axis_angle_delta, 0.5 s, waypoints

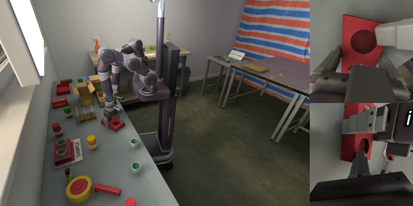R 364 181 51, 26 73 -63, 22 60 77, 0. L 338 247 22, 0 0 -100, -73 -68 0, 94. Base. Camera 237 1204 775, -18 -83 -53, -98 20 2

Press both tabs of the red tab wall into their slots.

right position: -0.1 -0.1 -0.2; rotation: -0.89 0.46 0.01 0.4; gripper: 0.5
left position: 0.2 0.1 0.1; gripper: 8.0
